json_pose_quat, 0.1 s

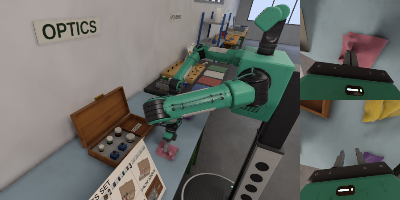R 515 -87 117, 1 0 -100, 50 -87 0, 36. L 410 235 27, 0 36 -93, 4 -93 -36, 2. Base. Camera 155 1039 829, 38 -79 -48, -88 -46 6
{"right": {"position": [0.515, -0.087, 0.117], "rotation": [0.001, -0.966, -0.259, -0.004], "gripper": 0.036}, "left": {"position": [0.410, 0.235, 0.027], "rotation": [0.183, -0.983, -0.019, -0.002], "gripper": 0.002}, "base": [0.000, 0.000, 0.000]}

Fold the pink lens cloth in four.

{"right": {"position": [0.515, -0.088, 0.117]}, "left": {"position": [0.410, 0.239, 0.023], "rotation": [0.133, -0.991, -0.019, 0.000], "gripper": 0.020}}
